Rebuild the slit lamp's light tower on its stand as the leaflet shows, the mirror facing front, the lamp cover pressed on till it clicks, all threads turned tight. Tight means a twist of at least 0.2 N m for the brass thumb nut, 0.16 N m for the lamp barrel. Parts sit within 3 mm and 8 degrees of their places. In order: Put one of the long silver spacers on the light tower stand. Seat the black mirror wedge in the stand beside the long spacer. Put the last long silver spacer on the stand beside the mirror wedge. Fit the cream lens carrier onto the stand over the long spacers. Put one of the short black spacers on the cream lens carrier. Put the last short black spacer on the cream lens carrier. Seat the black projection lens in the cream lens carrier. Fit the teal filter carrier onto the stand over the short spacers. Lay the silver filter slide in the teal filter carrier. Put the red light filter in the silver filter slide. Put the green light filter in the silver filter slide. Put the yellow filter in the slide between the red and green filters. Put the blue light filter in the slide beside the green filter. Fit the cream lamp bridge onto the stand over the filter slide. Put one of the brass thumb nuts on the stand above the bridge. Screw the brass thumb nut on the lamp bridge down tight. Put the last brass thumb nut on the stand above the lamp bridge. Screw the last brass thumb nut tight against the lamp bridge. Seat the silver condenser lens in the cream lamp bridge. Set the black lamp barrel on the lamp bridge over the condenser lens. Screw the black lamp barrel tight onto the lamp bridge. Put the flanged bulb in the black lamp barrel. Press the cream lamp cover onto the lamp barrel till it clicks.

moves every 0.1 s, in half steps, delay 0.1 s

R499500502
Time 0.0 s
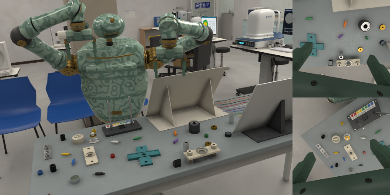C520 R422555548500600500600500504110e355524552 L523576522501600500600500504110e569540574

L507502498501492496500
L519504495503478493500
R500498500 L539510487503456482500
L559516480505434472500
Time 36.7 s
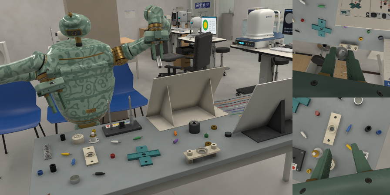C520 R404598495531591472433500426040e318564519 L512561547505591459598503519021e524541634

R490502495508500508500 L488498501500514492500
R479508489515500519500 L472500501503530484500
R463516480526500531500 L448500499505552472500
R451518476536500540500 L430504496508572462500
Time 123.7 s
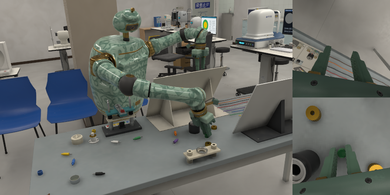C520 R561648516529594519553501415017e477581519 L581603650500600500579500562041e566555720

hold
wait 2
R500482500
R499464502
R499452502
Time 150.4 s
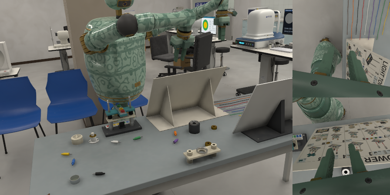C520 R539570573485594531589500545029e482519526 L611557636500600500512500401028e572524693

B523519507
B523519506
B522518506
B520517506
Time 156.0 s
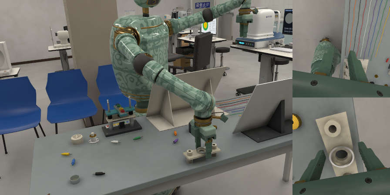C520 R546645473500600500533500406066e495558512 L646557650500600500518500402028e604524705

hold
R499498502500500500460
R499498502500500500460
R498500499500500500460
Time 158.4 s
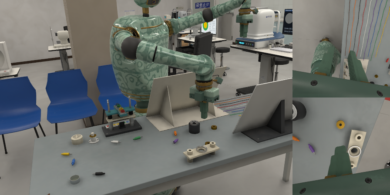C520 R552615493500600500571500430000e485539507 L646557650500600500517500402028e604524705

R496508492500506500540
R493520481500512500540
R488538461500524500526
R485554444500532500500
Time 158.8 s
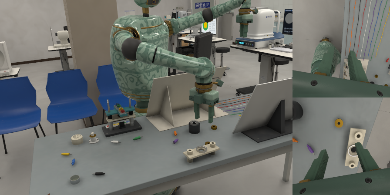C520 R551618490500600500567500426066e485540507 L646557650500600500518500402028e604524705

R481562439500538500500
R481560439498536499500
R485546451498528499500
R490530469498520499500
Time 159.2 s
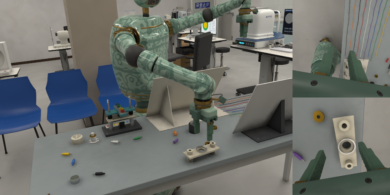C520 R547631478499600500546500411066e488547508 L646557650500600500518500402028e604524705

R496512485
hold
hold
R499500502500500500500
R499502502
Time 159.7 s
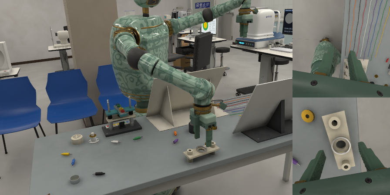C520 R546634475500600500541500409066e489550509 L646557650500600500518500402028e604524705

R499518502
R499536502
R499546502
R500544500501500498500
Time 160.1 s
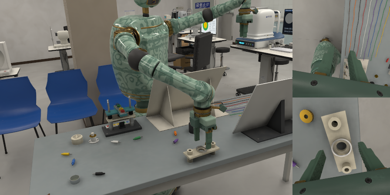C520 R546637475500600500540500409066e490553509 L646557650500600500518500402028e604524705

R500532500
R500520500
hold
hold
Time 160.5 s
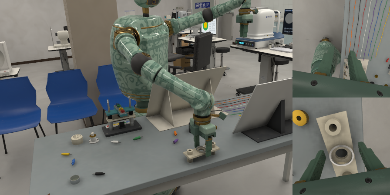C520 R546645475500600501540501409066e493557511 L646557650500600500518500402028e604524705

hold
R498500499500500500460
R498500499500500500460
R499500502500500500460
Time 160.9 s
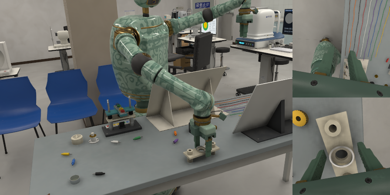C520 R546645475500600501540501409047e493557511 L646557650500600500518500402028e604524705

R499500502500500500490
R499500502500500500490
R499500502500500500490
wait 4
R499482502
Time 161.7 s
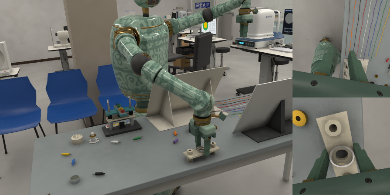C520 R546645475500600500540500408048e493557511 L646557650500600500518500402028e604524705

R499460504500498500500
R504430519500488500500
R509410540500476500500
R517402564500462500500
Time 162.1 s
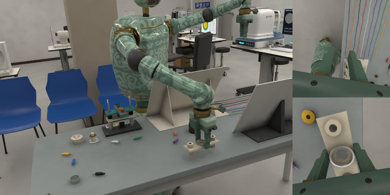C520 R547636478500600500546500411048e489553509 L646557650500600500518500402028e604524705

R520404581501452503500
R523408588501446503500
R523408588502446501500
R523408588502446501500
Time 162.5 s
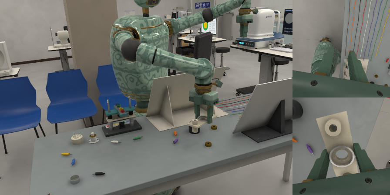C520 R552616494500600499573499431048e484541507 L646557650500600500518500402028e604524705

R524406589502446501500
R526408587499446502500
R522416582499450502500
R516434562502462501500
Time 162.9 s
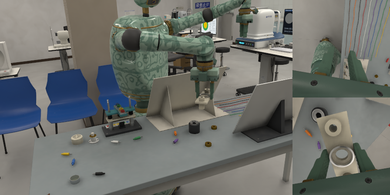C520 R557598511500600499593500463048e486531508 L646557650500600500518500402028e604524705

R511454541502474501500
R505476521500486500500
hold
R501498503
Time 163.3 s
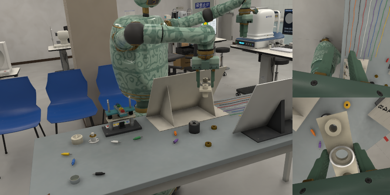C520 R559590518500600500598500479048e488526509 L646557650500600500517500402028e604524705

hold
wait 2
B500500498
B500501493
B500503486
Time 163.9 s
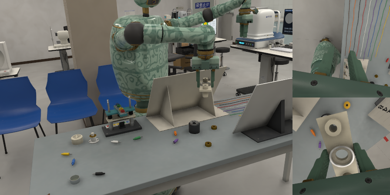C520 R559590518500600500598500479048e488526509 L646557650500600500517500401028e604524705

B500504478
B500505470
B500507462
B500508455
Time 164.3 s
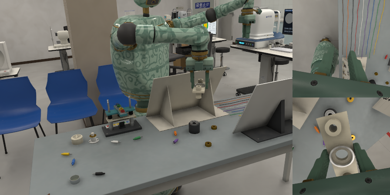C520 R551590515500600500596500472048e481526511 L647557640500600500510500401028e608524699

B501509448
B501510442
B500511436
B500512431
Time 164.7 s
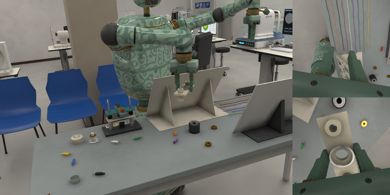C520 R532590510500600500590500457048e464526516 L647557618500600500495500400028e617524684

B501513426
B501514422
B501514419
B501515416
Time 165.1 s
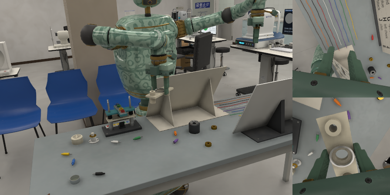C520 R506590508500600500579500439048e441526528 L641557589500600500473500404028e626524660

B501515414
B501515412
B501515412
B501516413
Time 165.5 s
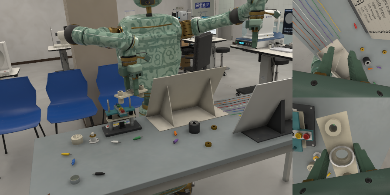C520 R475590512500600500561500421048e418526548 L626557557500600500450500413028e629524630

B501515414
B501515415
B501514418
B501514420
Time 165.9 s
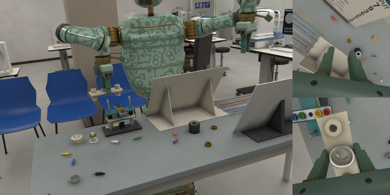C520 R444590526500600500537500407048e396526580 L601557528500600500428500430028e623524593

B501513424
B501513429
B500512434
B500511440
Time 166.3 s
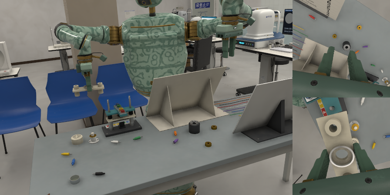C520 R425590540500600500519500402048e390526598 L581557512500600500417500445028e616524575

B501509446
B501508453
B500507460
B500506467
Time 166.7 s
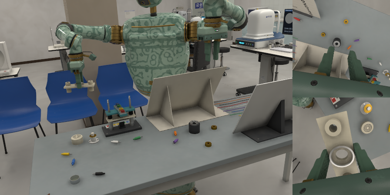C520 R413590553500600500505500400048e386526618 L562557503500600500409500458028e605524559

B500505474
B500503482
B500501491
hold
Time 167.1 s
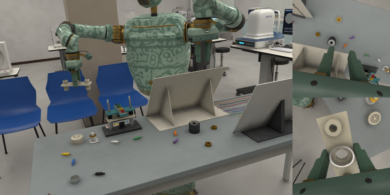C520 R408590560500600500498500400048e385526628 L553557500500600500407500464028e599524552

hold
hold
R517500497500496500500 L503516500500500500514
R535502493500492500500 L503536500
